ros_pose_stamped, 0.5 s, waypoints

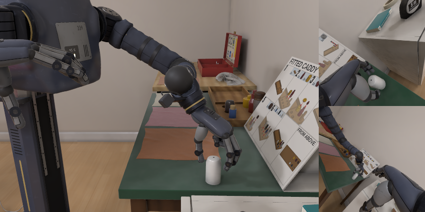R 359 -342 1031, 29 41 -87, 50 71 50, 96, tips 15 -12 123, 21 106 124, 4 106 125, -13 107 122, -28 104 102. L 557 -37 809, 0 0 -100, -100 8 0, 53, tips 15 -13 124, 24 -81 125, 6 -81 125, -10 -40 66, -21 -39 59. Base. Camera 715 -664 1150, -42 86 -29, 90 43 -3
right_pose: {position: {x: 0.3591, y: -0.3417, z: 1.0315}, orientation: {x: 0.289, y: 0.922, z: 0.246, w: 0.078}}
right_gripper: {position: 0.0960}
right_thumb: {thumb_x: 0.0150, thumb_y: -0.0120, thumb_z: 0.1231}
right_index: {index_x: 0.0211, index_y: 0.1057, index_z: 0.1242}
right_middle: {middle_x: 0.0040, middle_y: 0.1063, middle_z: 0.1253}
right_ring: {ring_x: -0.0125, ring_y: 0.1067, ring_z: 0.1216}
right_little: {little_x: -0.0281, little_y: 0.1044, little_z: 0.1022}
left_pose: {position: {x: 0.5569, y: -0.0368, z: 0.8086}, orientation: {x: -0.677, y: 0.736, z: 0.000, w: 0.000}}
left_gripper: {position: 0.0531}
left_thumb: {thumb_x: 0.0146, thumb_y: -0.0128, thumb_z: 0.1243}
left_index: {index_x: 0.0238, index_y: -0.0806, index_z: 0.1254}
left_middle: {middle_x: 0.0058, middle_y: -0.0811, middle_z: 0.1254}
left_ring: {ring_x: -0.0096, ring_y: -0.0405, ring_z: 0.0663}
left_little: {little_x: -0.0210, little_y: -0.0393, little_z: 0.0592}
base: {forward: 0.0000, left: 0.0000, turn_left: 0.000}

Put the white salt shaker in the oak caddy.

right_pose: {position: {x: 0.3591, y: -0.3415, z: 1.0316}, orientation: {x: 0.289, y: 0.922, z: 0.246, w: 0.078}}
left_pose: {position: {x: 0.5571, y: -0.0362, z: 0.8052}, orientation: {x: -0.677, y: 0.736, z: -0.001, w: 0.001}}
left_gripper: {position: 0.0512}
left_thumb: {thumb_x: 0.0146, thumb_y: -0.0153, thumb_z: 0.1243}
left_index: {index_x: 0.0238, index_y: -0.0782, index_z: 0.1254}
left_middle: {middle_x: 0.0058, middle_y: -0.0786, middle_z: 0.1254}
left_ring: {ring_x: -0.0097, ring_y: -0.0405, ring_z: 0.0665}
left_little: {little_x: -0.0211, little_y: -0.0394, little_z: 0.0589}
base: {forward: 0.0000, left: 0.0001, turn_left: 0.000}
